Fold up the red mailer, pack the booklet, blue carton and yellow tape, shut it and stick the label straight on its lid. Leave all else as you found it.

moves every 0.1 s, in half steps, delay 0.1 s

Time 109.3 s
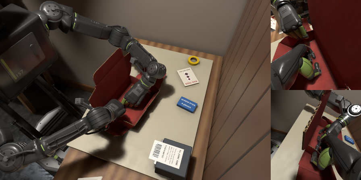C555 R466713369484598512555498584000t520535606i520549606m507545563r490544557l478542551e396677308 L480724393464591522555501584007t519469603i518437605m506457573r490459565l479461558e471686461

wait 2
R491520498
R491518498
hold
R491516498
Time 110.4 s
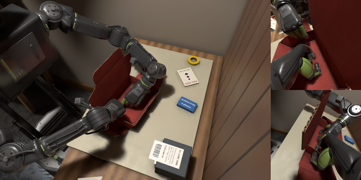C555 R466713369484598512555498584000t520535606i520549606m507545563r490544557l478542551e396677308 L480724393464591522555501584007t519469603i518437605m506457573r490459565l479461558e471686461

L538418517484498496500t498513503i498488502m500500501
L539414521482498496500t498512502i498488501
L545416529476498496500
L549424537468496498500
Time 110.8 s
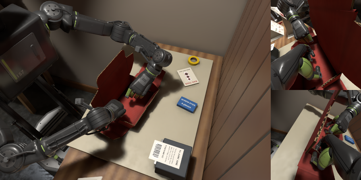C555 R466713368484598512554499584000t520535606i520549606m507545563r490544557l478542551e396677308 L487712395466593514554507584023t517480607i516427608m506457574r490459565l478461559e473680464

R490514501 L548442541465494501500t499505507i499494508
L544456542466494505500t499505506
L535480540469492508500
L527502538470488512500t500502502
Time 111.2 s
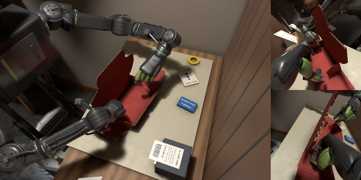C555 R466713368484598512554499584000t520535606i520549606m507545563r490544557l478542551e396677308 L499697404466593488550529581037t515489613i515416615m506457574r490459565l478461559e474677471

L520516538471486514500
L518516537473488513500
L510510522482492509500
hold
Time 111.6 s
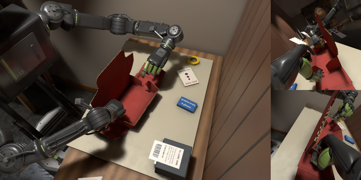C555 R466713368484598512554499584000t520535606i520549606m507545563r490544557l478542551e396677308 L505698411460584464539551577039t515490615i515416616m506457574r490459565l478461559e470680476

hold
hold
hold
L498498501
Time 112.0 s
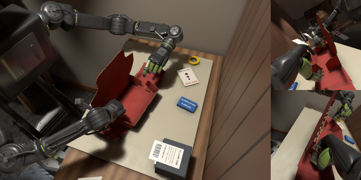C555 R466713368484598512554498584000t520535606i520549606m507545563r490544557l478542551e396677308 L505699412459583461537554576039t515490615i515416616m506457574r490459565l478461559e470681476

Lt504498501i500497501m500500501
Lt529484502i502486501m499501515r500501507l500500501
Lt550463493i504460494m497472545r498493532l500501514
Lt551442477i509452486m497419544r494453553l493479541
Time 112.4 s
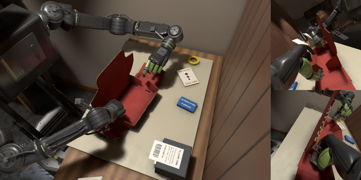C555 R466713368484598512554498584000t520535606i520549606m507545563r490544557l478542551e396677308 L505699412459583462537554576038t524487617i515411618m506458578r490460567l478461559e470681476

Lt526433464i508463484m499398514r491409533l482435537
Lt495440463i507484489m501424486r493409501l482422513
Lt482462477i504491492m501468482r499445482l487440486
Lt482482489i503494494m500490491r501482488
